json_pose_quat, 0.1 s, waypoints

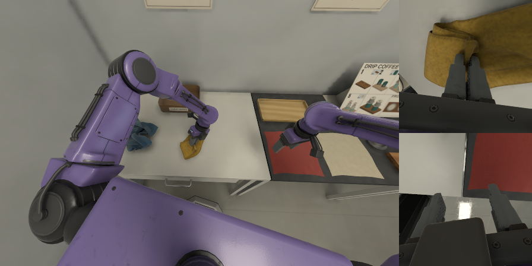R 461 -251 959, 0 0 -100, 50 -87 0, 64. L 431 154 826, -30 28 -91, 67 -62 -41, 8. Base. Head 17 58. Camera 117 20 1474, 51 15 -85, 29 -96 0
{"right": {"position": [0.461, -0.251, 0.959], "rotation": [0.000, -0.966, -0.259, 0.002], "gripper": 0.064}, "left": {"position": [0.431, 0.154, 0.826], "rotation": [0.194, -0.896, -0.391, 0.084], "gripper": 0.008}, "base": [0.000, 0.000, 0.000], "head": [0.296, 1.013]}

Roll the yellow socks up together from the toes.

{"right": {"position": [0.460, -0.251, 0.959], "rotation": [-0.002, -0.967, -0.256, 0.000]}, "left": {"position": [0.409, 0.177, 0.855], "rotation": [0.124, -0.923, -0.361, 0.047], "gripper": 0.006}, "head": [0.295, 1.013]}
